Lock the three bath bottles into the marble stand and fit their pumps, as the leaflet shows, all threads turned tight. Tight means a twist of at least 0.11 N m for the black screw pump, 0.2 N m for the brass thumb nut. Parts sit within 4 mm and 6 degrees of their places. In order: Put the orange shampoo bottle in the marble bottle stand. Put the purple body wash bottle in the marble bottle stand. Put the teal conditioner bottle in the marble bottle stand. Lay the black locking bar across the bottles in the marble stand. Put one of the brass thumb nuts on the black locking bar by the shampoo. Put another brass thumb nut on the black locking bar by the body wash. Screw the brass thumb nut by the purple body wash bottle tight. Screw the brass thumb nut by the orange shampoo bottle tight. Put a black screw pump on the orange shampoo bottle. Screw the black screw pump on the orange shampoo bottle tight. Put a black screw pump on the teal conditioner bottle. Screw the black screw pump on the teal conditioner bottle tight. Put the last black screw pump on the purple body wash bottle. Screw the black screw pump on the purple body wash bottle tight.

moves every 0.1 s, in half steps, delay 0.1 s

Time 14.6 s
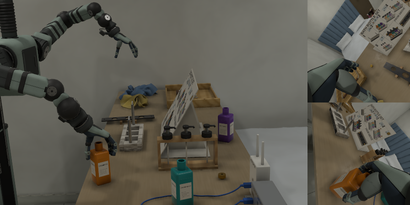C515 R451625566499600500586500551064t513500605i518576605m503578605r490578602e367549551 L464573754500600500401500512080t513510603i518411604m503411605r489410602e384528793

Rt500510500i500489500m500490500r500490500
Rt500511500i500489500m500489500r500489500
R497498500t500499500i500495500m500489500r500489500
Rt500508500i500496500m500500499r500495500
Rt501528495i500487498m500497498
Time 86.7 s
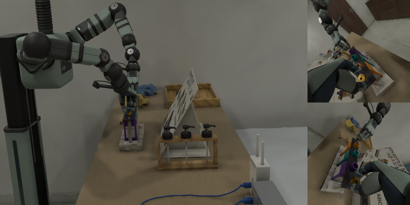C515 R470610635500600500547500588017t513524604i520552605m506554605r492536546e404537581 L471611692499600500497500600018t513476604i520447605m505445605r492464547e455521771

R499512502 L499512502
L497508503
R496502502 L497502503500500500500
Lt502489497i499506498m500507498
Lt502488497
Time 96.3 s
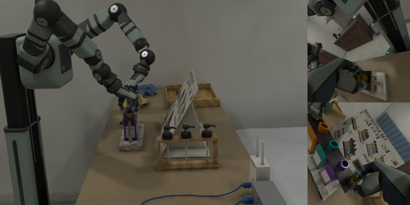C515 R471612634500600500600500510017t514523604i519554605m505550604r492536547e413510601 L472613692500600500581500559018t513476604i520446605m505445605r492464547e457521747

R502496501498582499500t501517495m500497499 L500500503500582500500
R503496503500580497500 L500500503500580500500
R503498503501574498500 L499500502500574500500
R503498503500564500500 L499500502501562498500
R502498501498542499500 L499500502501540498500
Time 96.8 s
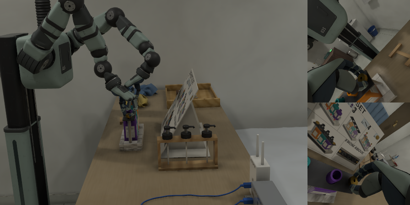C515 R471612633500600501584500445017t511522604i519553605m505550604r492536547e428503630 L472613692500600500600500494018t513476604i520446605m505445605r492464547e454525728

R502496501498520499500
hold
R504498501 L497500503500500500500
Rt506517495
Rt505515496i499494498m500498499 Lt499487496i499506498m500508497
Rt502506499i500497500m500499500 Lt500494498i500502499m500503499
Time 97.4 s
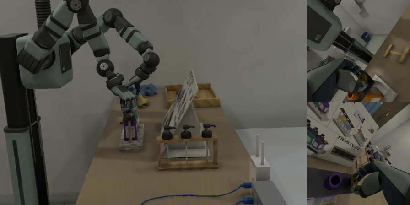C515 R471612633500600500579500438017t511522604i519553605m505551604r492536547e429503633 L472613692500600500599500486018t512476604i520446605m505445605r492464547e453525726

Rt499500500i500501500m500501500 Lt501500500i500499500m500499500
Lt501500500
R502498501t500500499i500501500m500501500 Lt500501500i500499500m500499500
Ri500502500m500502500 Li500499500m500499500
Rt501500500i500503500m500503500 L499498502t500502500i500497500m500498500
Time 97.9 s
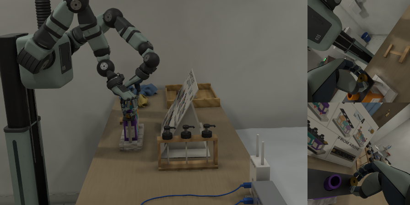C515 R471612633501600500579500438022t509518604i519554605m505552604r492536547e429503633 L472613692500600500599500486022t512478604i520444605m505443606r492464547e453525726

Rt502496500i500507500m500508500r500499502 Lt500506500i500494500m500494500r500501502
Rt503496500m500508501r500499504 Lr500501504
Rt503497500r500499504 Lt500504500m500497499r500502505
Rt502500500i501502500m501503501r500499505 Lt500501500r500501505
Rm501502500r500499504 Lr500500504
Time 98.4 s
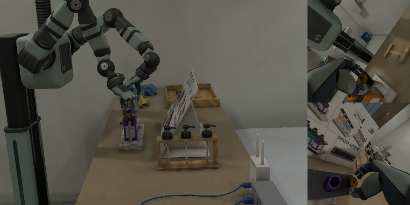C515 R471612633500600500579500438034t513515604i519561605m505561605r492534552e429503633 L472613692500600500599500486033t512484604i520439605m505438605r492466552e453525726

R497498503500498500500t500502500i500501500r500499503 L497500503498498499500r500500503
R497498503500478500500m500501500r500500502 L497500503498478499500
R497500503500452500500 L497498503500452500500
R496500502500434500500 L497498500500434500500
R496500499500426500500e444526373 L497498500500424500500
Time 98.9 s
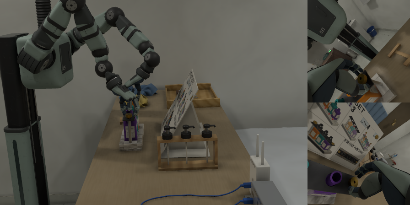C515 R471612634500600500593500463033t513517604i520562605m505562605r492534555e424503621 L472614692500600500599500515033t512483604i520439605m505438605r492466555e455523734

R496500499498420499500 L497498500500420500500
R494502501497416500500e443528412 L497498500499418502500
R495500503497410500500e460518448 L496498502499412502500e505490582
R496500505500402500500 L498498506500404500500
R498500506500394500500 L499498504500398500500
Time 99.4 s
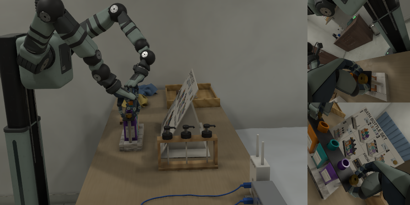C515 R471612635500600500592500540033t513517604i519562605m505562605r492534555e411510599 L472613692500600500558500581033t512483604i520439605m505438605r492466555e456519754

R495502503500388500500 L498500499500392500500
R494500501500388500500 L498498499498390499500
R497500500500388500500 L500498500498390499500
R497498503500386500500 L500498500500388500500m501500501
R495498503500392500500 L500500500500394500500e487476456
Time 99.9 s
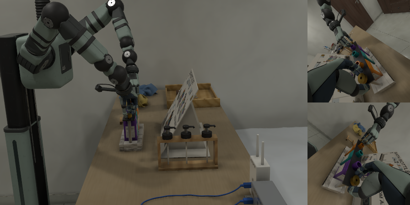C515 R470612635501600499514500599033t513517604i519562605m505562605r492534555e420515602 L471613692499600500464499593033t512483604i520439605m505438605r492466555e452513761

R496498502502402501500 L498498499500402500500e487480435
R496500502500408503500 L498498499500410500500e483482411
R495500503500408500500 L500498500501408498500e491500404
R497498503500404500500 L500498500501404498500e498520405
R497498503500398500500 L500500500500398500500
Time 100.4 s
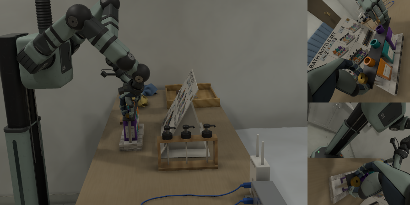C515 R470612634500600500433500574033t513517604i519562605m505562605r492534555e436518619 L472613691500600500406500533032t512483604i520439605m506438606r492466555e449511740

R499498504498394499500 L499500502500392500500
R499498504498404499500 L499498502501402498500e477524408
R497496503500422500500 L496498502501420498500
R497498503499454502500e516516565 L496500502500452500500
R499498502499482502500 L499500502500480500500
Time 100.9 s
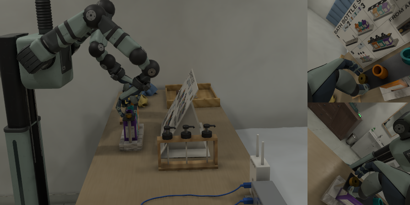C515 R470612634500600500400500509033t513517604i519562605m505562605r492534555e444519646 L472613692500600500408500460032t512483604i520439605m506438606r492466555e444516721

L499500502
hold
hold
hold
Rt500502500i500498500m500498500 Lt500497500i500502500m499504500
Rt500506500i500495500m500494500 Lt500493500i500506500m499507500
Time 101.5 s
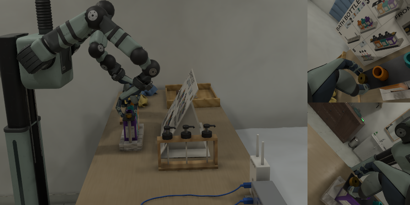C515 R470612634500600500400500507033t513517604i519562605m505562605r492534555e444520647 L472613691500600500409500458032t512483604i520439605m506438606r492466555e444516720

Rt500509500i500492500m500491500 Lt500490500i500509500
Rt500505500i501495500m500495500 Lt500495500i500505500m500506500
Rt500503499i500501500m500501499 Lt500501500i499505500m500506500
Rt501509497i500500499m500500498r500500498 Lt501495499i499501500m500503499
Rt501515496i499497499m500497498 Lt501488497i499504499m500505497r500500498
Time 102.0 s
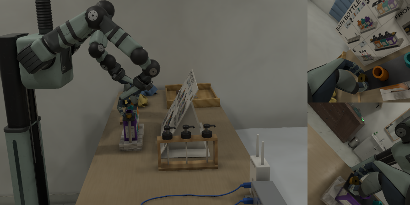C515 R470612634500600500400500508023t513521604i520556605m505556604r492534555e444520647 L472613692500600500409500458020t512479605i520446606m505446606r492466555e444516720

Rt501514496i499496499r500500497 Lt502481494i499506498m500507496
Rt501516496i499495499m500494499 Lr500500497
Ri500495499r500500498 Lt502482495i499507498m500509497
R495498503500510500500i500495499r500500498 L499498502500510500500r500500498
R495500503500532500500t501516495r500500498 L499498502500532500500r500500498
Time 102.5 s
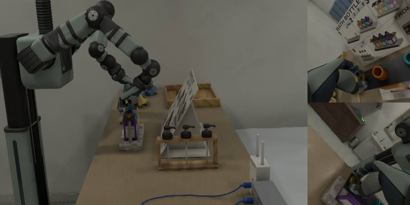C515 R471612634500600500401500510019t513523604i520554604m505554604r492534551e444520645 L472614691500600500408500461017t513476604i520447605m505445606r492466552e444516720

R495500503500558500500r500500498 L499498502500556500500r500500498
R495500503500580500500r500500498 L499498502500578500500
R495500503500596500500m499494498r500501498 L499498502497594500500t500482494r500500498
R496500502500600500500 L499500502497596500500
R497500503500598500500 L497500503498594499500e523494607
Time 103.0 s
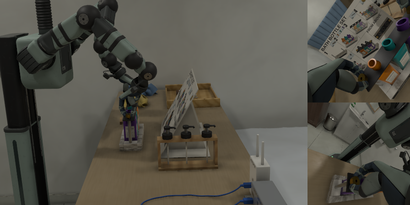C515 R470612634500600500431500572018t512523604i520553604m505554604r492535548e438518622 L472614691500600500404500529017t513477605i520447605m505446605r492466549e449511739

R497500503500596500500r500501499 L497498500498592499500r500499499e506488590
R499500502500596500500 L497498500498594499500
R499500502500596500500 L497498500499596502500
R500500503500598500500 L499498502499598502500
R500500500500602500500 L499498502498602499500t500483494r500499499
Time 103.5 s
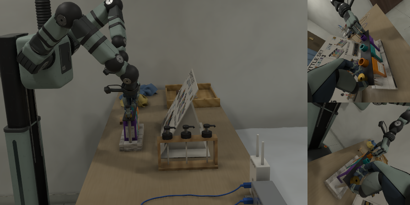C515 R470613635500600500511500599018t512524604i520554604m505555604r492536547e423514605 L472614691499600501459499591017t513476605i520447605m505446606r492465548e452514762

R500500500500602497500 L497500500498602499500
R501500498498600499500 L499500502498602499500
R501500498500600500500e472486493 L499500502498600499500
R501500498500600500500 L499500502500600500500
R503498497498600499500 L499498502500600500500
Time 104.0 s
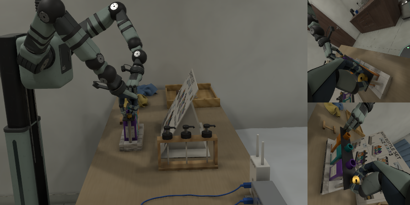C515 R470613635499600500586500552018t513524604i520554605m505555604r492536547e413509602 L472614692500600500547500588017t513476604i520447605m505446606r492464547e456520758

R504498498498594499500 L499500502500592500500
R503498500500588497500e543474574 L499500502500586500500
R503498500500582497500 L497498500501582498500
R503498500501582498500 L497498500501582498500t499483495m499509496r500499499
R503498503500580500500 L497500503500578500500
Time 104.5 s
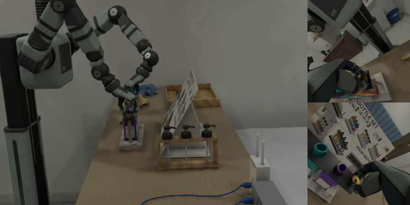C515 R470613634500600501597500475018t514523604i520554605m505554604r492536547e423502624 L472614692500600500596500528017t513476604i520447605m505446606r492464547e456523738

R503498503498572499500 L497500503500570500500
R502498501498560499500 L497498500501558498500
R502498501500536500500 L497498500501534498500
hold
hold
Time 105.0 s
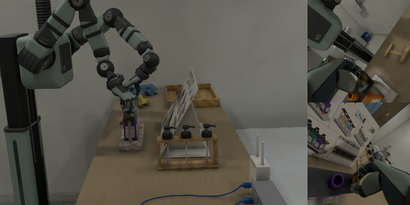C515 R471613634500600500578500437018t512523604i520554605m505554604r492536547e429501643 L472614692500600500599500486017t513476604i520447605m504446605r492463546e453525726

Rt502514496 Lt499483495
Rt501507499i499498500m500497499 Lt499492498i500503499m500504498
Rt500499500i500501500m500500501 Lt501500500i500499500m500500501
Rm500501500 Lt500501500m500499500
Li500499500
Rt500501499i500501500m500502499 Lt499500500i500499500m500499500
Rt501500500i500502500m500502500 Lt500501500i500498500m500498500
Rt501496500i500505500m500505500r500500501 Lt500505500i500494500m500495500r500500501
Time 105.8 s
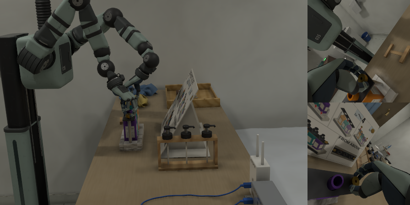C515 R471613634500600500578500437023t512520604i520555605m505556604r492536547e429501643 L472614692500600500599500487021t513479605i520445605m504444606r492463546e453525726

Rt501495500i500506500m500505500r500499504 Lt500507499i500493500m500494499r500501504
Rt500496500m500504500r500498505 Lt500504500
Rt500499501i500503501m501502501r500498505 Lm501498500r500501504
Rr500499504 Lm501499500r500501504
Rt500501500r500500503 Lt500499500r500501504
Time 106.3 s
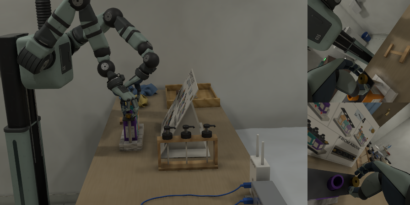C515 R471613634500600500578500437033t513516605i520562605m505562605r492534553e429501643 L472614692500600500599500487033t513484605i520438605m505438605r492465551e453525726

R497498500500484500500 L497500500500484500500r500501504
R497498500500456500500 L497500500500458500500
R497498500500436500500 L497498503500436500500
R496498499498426499500 L497498503500426500500
R496500499498422499500 L497498503500422500500
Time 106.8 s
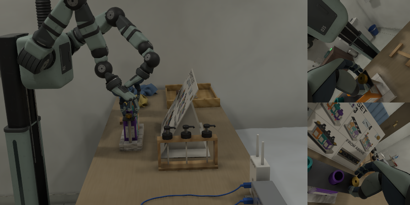C515 R471613634500600500594500466032t513517604i520562606m506562605r492534555e424501626 L472614692500600500598500520033t513484605i520438605m505438605r492466555e456523737

R496500499500418500500e457518405 L497498500499418502500
R496500499500412500500e467516434 L497498500499414502500e507492586
R496498502498406499500 L497498503500410500500
R496498505498396499500 L499498504500400500500
R496500502500390500500 L499498502498394499500
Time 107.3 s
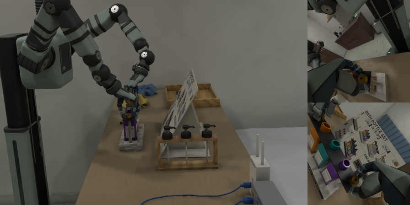C515 R471613635500600500590500543032t513517604i520562606m506562605r492534555e415507606 L471614692500600501555500584033t513484605i520438605m505438605r492466555e456519758

R497500500500388500500 L499498502500390500500
R497500500500388500500 L500498500500390500500
R496498502499388502500 L500500500500390500500
R496500502499392502500 L500500500500394500500e488478464
R496500502500400500500 L500498500498402499500e492480441
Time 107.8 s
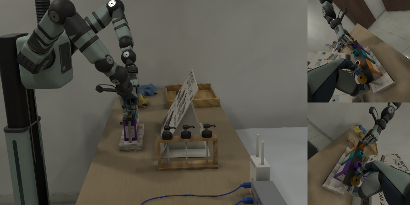C515 R470613634500600499511500599032t513517604i520562606m506562605r492534555e426513609 L471614692499600501460499592033t513484605i520438605m505438605r492466555e452513761

R496498502500406500500 L498498499500408497500
R496498502500410500500m500501500 L498498499501412498500e477478390
R496500502499412502500 L498498499500412500500e484502396
R497498503499408502500 L500498500500408500500e486516400
R499498504500400500500 L502498501500398500500
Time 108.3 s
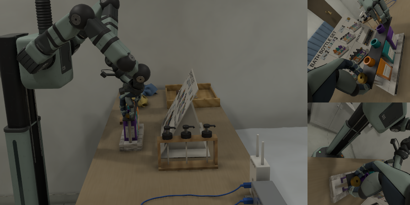C515 R470613634500600500433500574033t513517604i520562606m506562605r492534555e439519625 L472614691500600500406500533033t513484605i520438605m505438605r492466555e448511737

R499498504500398500500 L499500502500396500500
R497498503500412500500 L497500500500410500500
R497496503500436500500 L496500502502434501500
R497498503500468500500 L497498503502466501500
hold
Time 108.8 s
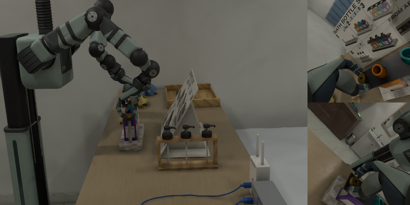C515 R470612634500600501400500509033t513517604i520562606m506562605r492534555e445521647 L472614692500600500409500460033t513484605i520438605m505438605r492466555e443515720

L497500500
hold
hold
Rt500501500i500498500m500499500 Lt500499500i500501500m500501500
Rt500504500i500495500m500495500 Lt500495500i500505500m500504500
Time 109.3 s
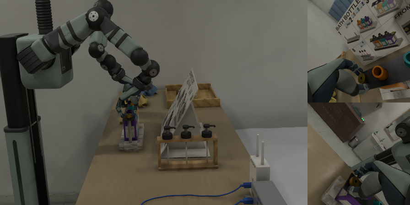C515 R470613634500600501400500508032t513517604i520562606m506562605r492534555e445521647 L472614691500600500409500458033t513484605i520438605m505438605r492466555e443515719

Rt500508500i500492500m500492500 Lt500492500i500508500m500508500
Rt500510500i500494500m500495500 Lt500490500i500506500m500510500
Rt500499500i500494500m500494500 Lt500495500i500506500m500505500
Rt500501499i500499499m500499499 Lt500498499i500501499m500501499
Rt500507498i499497499m500497499r500500499 Lt501491497i499504499m500503498r500500499
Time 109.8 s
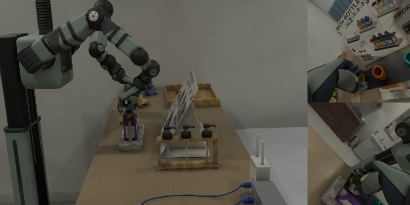C515 R470613634500600500400500508021t513520605i520553606m506554606r492534555e445521647 L472614691500600500409500458020t513478605i520445606m506445606r492466555e443515719

Rt501516496i499495498m499495498r500500497 Lt501485495i499506498m499507497r500500497
Rt502518495i499493498m499493498 L499498502498502499500t501482495i499508498m499508497
R497498503499520502500i499493498m499493497 L499498502498520499500t501483495
R497498503497544500500t501517495i499492498m500492497r500500498 L499498504500544500500t501488497i499506499m500506498r500500498e513492531
R496498502498572499500r500500498 L500498503501570498500t500489497r500500498
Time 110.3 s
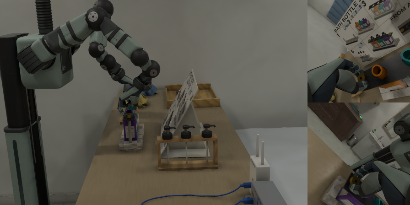C515 R470613634500600500403500523018t513523604i520552605m505554605r492534552e444521641 L472614691500600500404500473018t513476604i520446605m505445605r492466552e444514722

R497498503501590498500m500493497r500500498 L500500503498588499500t500488496i499506498r500500498
R499500502500598500500t502517495r500500498 L497498503498594499500t500485496i499506498m500506498r500500498
R499500502500598500500 L497500503498596499500t500483495i499507498m500507498r500500498e531494614
R500500503500596500500m500492497r500501498 L499500504500594500500t500482495m500507497r500500498e514488600
R502498501500594500500 L500498503500594500500t500483495m500508497r500499498e509494593
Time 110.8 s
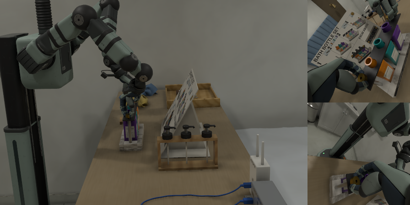C515 R470613635500600500452500588018t512523604i520552605m505554605r492534549e435517618 L472614692500600500415500552018t513476604i520446605m505446605r492466549e449510745

R500498500500594500500e444482439 L500498503500594500500
R501500498498598499500 L500500503497598500500
R503500500498600499500r500501499 L500500503497600500500
R501500498498600499500 L502498501497600500500r500499499
R503498497500600497500 L502500501500600500500
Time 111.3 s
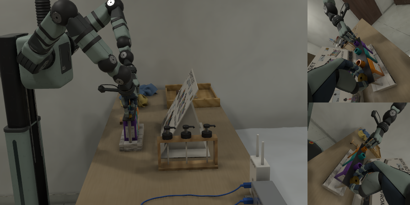C515 R471613635500600500538500593018t513523604i520553605m506554605r492536547e420511605 L471614692500600500485500599018t513476604i520446605m505445605r492465548e453515763

R503500497498600499500 L502500501500602500500
R503500497500600500500 L502500501500602500500
R503498497500600500500 L502500501500602500500
R503498497498596499500 L500500500500596500500
R503498497498590499500e532474565 L500500500500590500500
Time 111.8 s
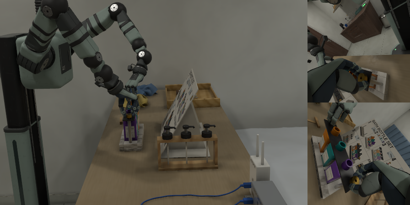C515 R471613635499600500596501528018t514523604i520553605m506554605r492536547e417505610 L472614692501600499568500573018t513476604i520446606m505445605r492464547e457520752

R503498497498586499500 L500500500502586501500
R501498498500582497500 L500500500503582500500
R503498500498580499500 L500500500501580498500
R502498501500576500500 L499500502501576498500
R502498501500568500500 L497498500502568501500
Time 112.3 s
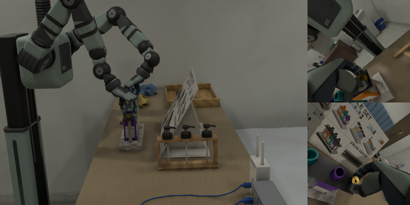C515 R471613634500600500590500456018t513523604i520552605m506554605r492536547e427500638 L472614692501600499600500508018t513476604i520446606m505445605r492464547e455524732

R500498500498548499500 L498498499503546500500
L497500500501522498500t499490497i499506498m500506498
R500498500499506502500 L497498500t499488496i499507498m500507497
Lt499489497i499506498
Lm500506498
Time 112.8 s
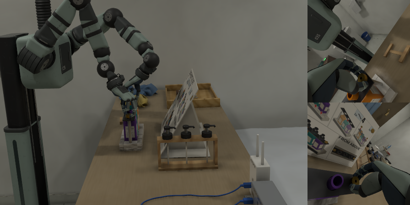C515 R471613634500600500578500437018t513522604i520552605m506553605r492536547e429501647 L472614692500600500599500487018t513477604i520446605m505445605r492464547e453525726

Li499505498
hold
hold
L498498499
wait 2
Rt501512497i499495498m499495498 Lt500492498i499504499m500505498
Rt500504499i500498499m500499499 Lt500498500i500501500m500502500
Rt500499500i500501500m500501500 Lt500501500i500499500m500499500
hold
Ri500501500m500501500 Lt500501500i500499500m500499500
Rt500500499i500502500m500502500 L497500500i500499500m500499500
Rt500498500i500504500m500504500 Lt500503500i500497500m500497500
Rt500494500i500509500m500507500r500499503 Lt500505500i500493500m500495500r500501503
